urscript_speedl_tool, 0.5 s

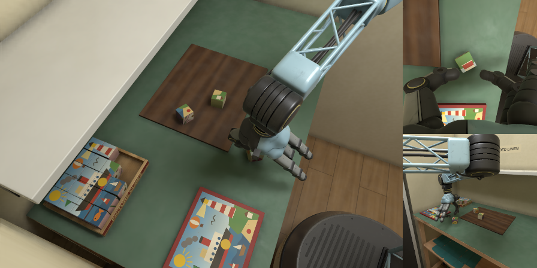R 167 676 377, 12 97 19, 92 -3 -40, 41, tips 0 -33 157, 30 123 158, 0 31 160, -30 123 158. Camera 738, 1 84 54, 100 -1 0

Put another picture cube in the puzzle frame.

speedl(in_tool([0.007, -0.004, -0.001, -0.13, -0.37, 1.41]), a=5)
rq_move(186)
set_thumb([0.000, 0.000, 0.000])
set_index([0.000, 0.000, 0.000])
set_middle([0.000, 0.000, 0.000])
set_ring([0.000, 0.000, 0.000])
